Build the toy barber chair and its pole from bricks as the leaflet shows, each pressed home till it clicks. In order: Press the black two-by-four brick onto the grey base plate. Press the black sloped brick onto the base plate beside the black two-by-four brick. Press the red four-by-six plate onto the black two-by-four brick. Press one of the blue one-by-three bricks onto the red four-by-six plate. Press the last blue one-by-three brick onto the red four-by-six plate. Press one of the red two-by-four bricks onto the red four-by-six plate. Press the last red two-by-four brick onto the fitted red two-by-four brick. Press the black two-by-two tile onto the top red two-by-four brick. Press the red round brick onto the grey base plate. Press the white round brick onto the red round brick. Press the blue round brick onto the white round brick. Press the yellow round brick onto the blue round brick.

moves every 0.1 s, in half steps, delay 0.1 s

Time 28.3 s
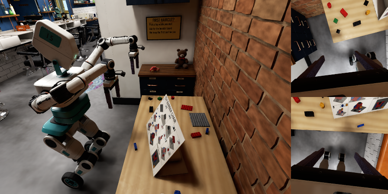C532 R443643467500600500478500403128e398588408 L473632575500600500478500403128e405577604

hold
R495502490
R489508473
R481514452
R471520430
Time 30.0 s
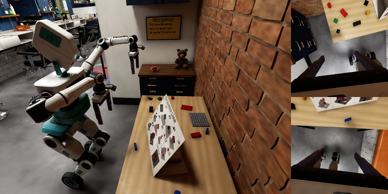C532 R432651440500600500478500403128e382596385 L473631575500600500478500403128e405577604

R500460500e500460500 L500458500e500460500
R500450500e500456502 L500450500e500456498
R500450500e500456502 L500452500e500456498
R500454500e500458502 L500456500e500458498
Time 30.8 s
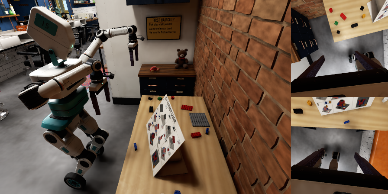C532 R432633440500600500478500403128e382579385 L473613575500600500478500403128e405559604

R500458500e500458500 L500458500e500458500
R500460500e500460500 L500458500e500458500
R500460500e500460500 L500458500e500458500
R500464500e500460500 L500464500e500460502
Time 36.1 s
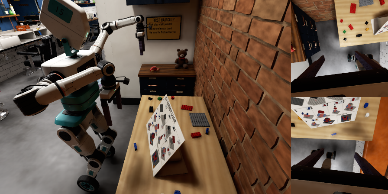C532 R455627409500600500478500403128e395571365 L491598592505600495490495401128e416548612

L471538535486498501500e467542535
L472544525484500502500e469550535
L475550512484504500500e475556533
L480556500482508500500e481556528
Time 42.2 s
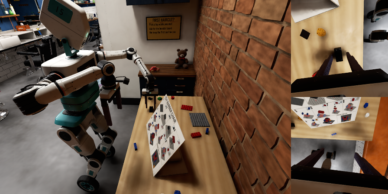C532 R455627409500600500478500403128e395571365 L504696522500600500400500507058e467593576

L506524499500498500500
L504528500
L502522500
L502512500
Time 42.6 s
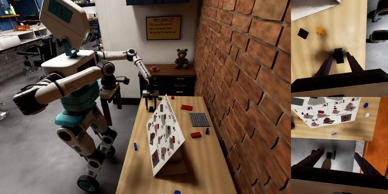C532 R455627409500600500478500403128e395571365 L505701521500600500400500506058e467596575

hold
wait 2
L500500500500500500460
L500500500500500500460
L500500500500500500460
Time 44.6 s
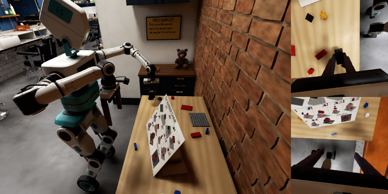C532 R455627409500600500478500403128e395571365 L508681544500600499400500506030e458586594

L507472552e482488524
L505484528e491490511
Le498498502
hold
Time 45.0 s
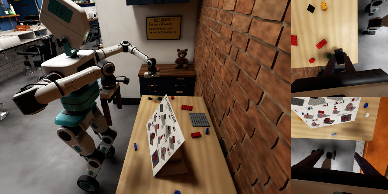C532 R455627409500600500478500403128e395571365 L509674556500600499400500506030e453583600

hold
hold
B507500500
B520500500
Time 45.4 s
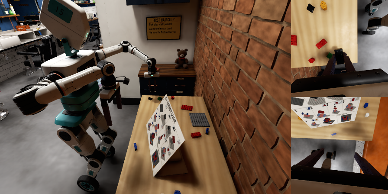C532 R455627409500600500477500403128e395571365 L509675556500600500400500506030e453584600

B534500500
B545500500
B554500500
B559500500
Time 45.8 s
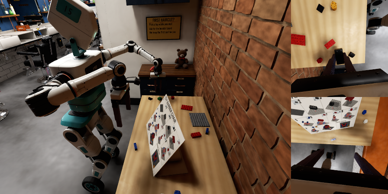C532 R471627406500600500477500403128e408571362 L525675552500600500400500506030e466584598

B560500500
B558500500
B552500500
B542500500
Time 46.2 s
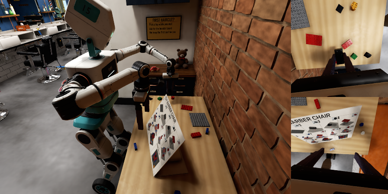C532 R496627400500600500478500403128e433571357 L550675547500600500400500506030e492584592

B530500500
B516500500
B504500498
B499500489
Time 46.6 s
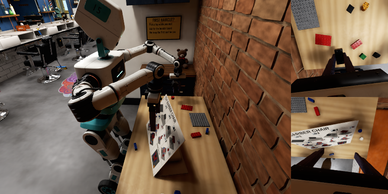C532 R508627397500600500477500403128e447571354 L562675544499600500400499506030e506584588

B499500475
R500500496 L502500498 B500500461
B500500450
L500500498 B501500441
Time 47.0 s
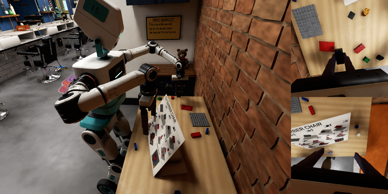C532 R499627390500600500469500405128e438571352 L566675531500600500401500515030e512584582

L500500498 B501500433
L501500498 B500500428
B500500426
R498500501 B500500427
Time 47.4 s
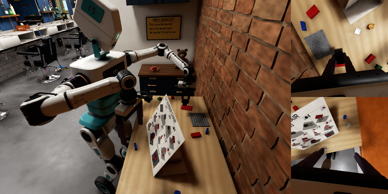C532 R478627375500600500450500413128e411571351 L573675499500600500406500535030e530584561

B500500431
B500500437
B500500446
B500500456
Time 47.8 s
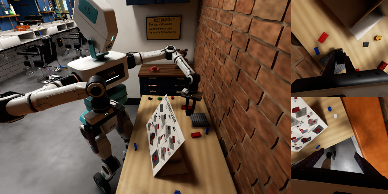C532 R454627366500600500433500425128e383571356 L572675468500600500416500554030e544584536

B500500468
L501500502 B500500482
R503500500 L500500503
L501500504
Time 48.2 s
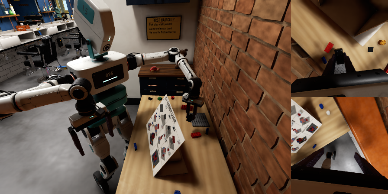C532 R444627363500600500427500431128e370571360 L570675455500600500420500560030e549584523

hold
R500500500 L500500500
hold
hold
hold
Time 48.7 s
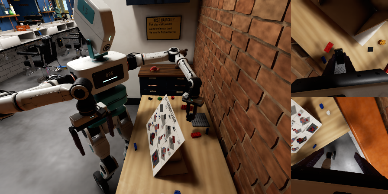C532 R445627363500600500428500431128e370571360 L571675456500600500420500560030e548584524

E506503
E527514
E558531
E586546
E597552
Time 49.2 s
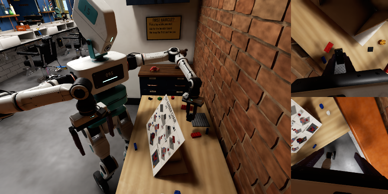C532 R445627363500600500428500431128e370571360 L571675456500600500420500560030e548584524

E587546
E558531
hold
hold
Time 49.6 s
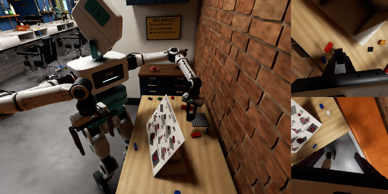C532 R445627363500600500428500431128e370571360 L571675456500600500420500560030e548584524

hold
hold
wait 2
L513504514500496500500
L527510530500488500500
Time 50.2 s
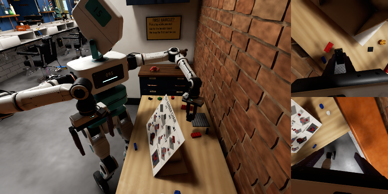C532 R445627363500600500428500431128e370571360 L571675456500600500420500560030e548584524

L542516546500478500500
L552518554500470500500
L555520562500466500500
L553524562500464498500e496506525
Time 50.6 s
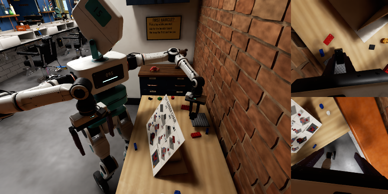C532 R445627363500600500428500431128e370571360 L579678465500600500412500547030e548586529

L551528562500464498500
L551528562500464500500
L549532563502466500500
L544536557502468500500
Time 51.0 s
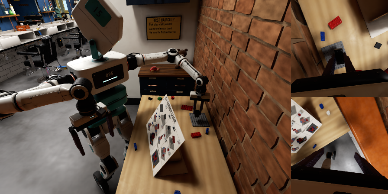C532 R445627363500600500428500431128e370571360 L590684479500600500402500522030e547589534

L531538537500480498500
L517536517
L507526505
L502514500500500500500
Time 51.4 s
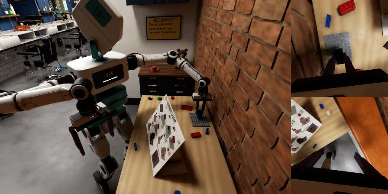C532 R445627363500600500428500431128e370571360 L597692488500600500400500506030e547593534

hold
L498502500
hold
L500500502
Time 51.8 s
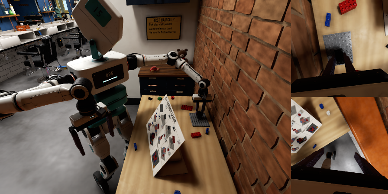C532 R445627363500600500428500431128e370571360 L597694488500600500400500506030e547594534

hold
hold
hold
L500522500
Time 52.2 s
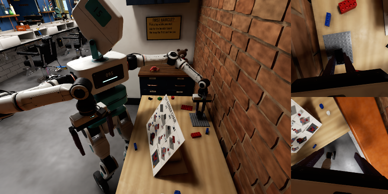C532 R445627363500600500428500431128e370571360 L597694488500600500400500506030e547594534

L500540500500498500500
L502532500
L502514498
L500504502
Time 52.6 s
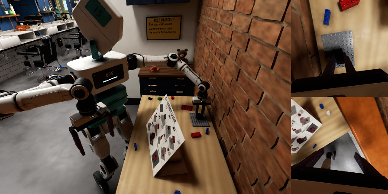C532 R445627363500600500428500431128e370571360 L598699488500600500400500505030e547596532

L501504504
L502504500e503496491
L504504497
L498502498
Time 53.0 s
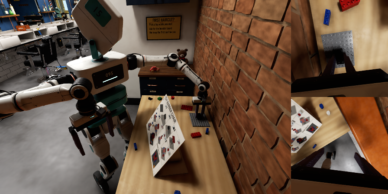C532 R444627363500600500428500431128e370571360 L598699488500600500400500505030e548596531

L492504503
L496510503
L500520502
L502526502
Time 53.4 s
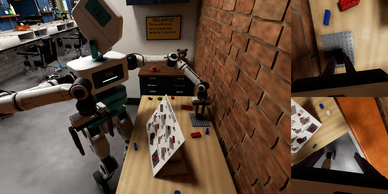C532 R444627363500600500428500431128e370571360 L597699488500600500400500505030e548596531

L502532502
hold
hold
hold
L500514502
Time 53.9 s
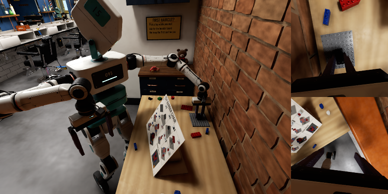C532 R444627363500600500428500431128e370571360 L597700488500600500400500505030e548597530

L500504500500500500514
L500500500
hold
hold
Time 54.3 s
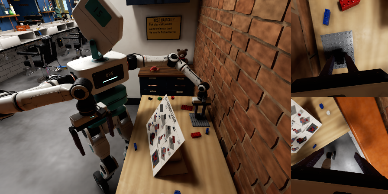C532 R445627363500600500428500431128e370571360 L597700488500600500400500505044e548596531

hold
hold
L496482503
L490464510500500500514
L472458527500502500500
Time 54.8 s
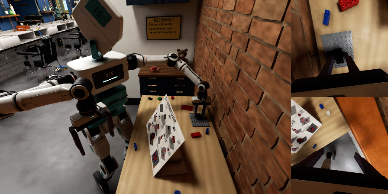C532 R445627363500600500428500431128e370571360 L597698488500600500400500506044e547596532

L454462542500506500500
L439474557500512502500
L428486565500516502500
L424492568500518500500
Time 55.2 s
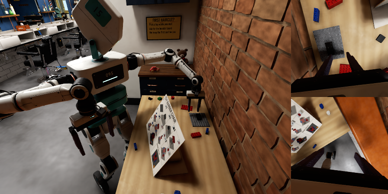C532 R445627363500600500428500431128e370571360 L586691498500600500401500512058e543592548

L424494568500518500500
L422496568500518502500
L422498568500520502500
L422498568502520502500e423520572
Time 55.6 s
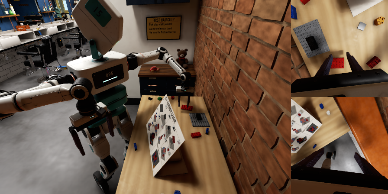C532 R445627363500600500428500431128e370571360 L567689515501600500404501528058e526594572

L422498566500518502500e418522567
L422498564500518502500e411516562
L422498568502518502500e408510554
L422500566500518502500e402504547
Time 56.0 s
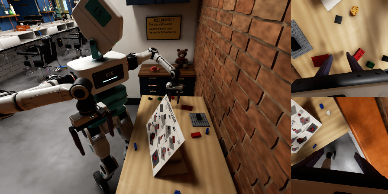C532 R445627363500600500428500431128e370571360 L552688528501600500408501539058e511597583

L422500566500518502500e396496542
L422498566500518502500e394484534
L422500566500520502500e395480524
L422500564500520500500e399458517
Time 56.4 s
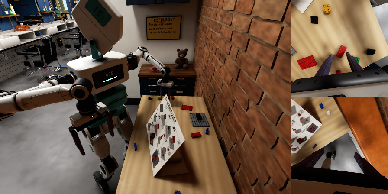C532 R445627363500600500428500431128e370571360 L535688542500600500415500552058e488596592

L420502564500518500500e419420504
L420504564500518502500e442394494
L422504564500518502500e460390482
L427510561500514500500e480400477
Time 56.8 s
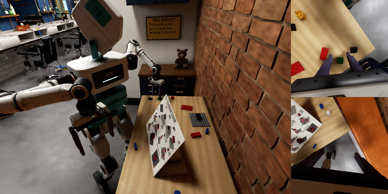C532 R444627363500600500428500431128e370571360 L517689556500600500423500564058e469581594

L436518555500510500500e506420477
L456528540e526456485
L477530520e535488494
L491522508e532500499
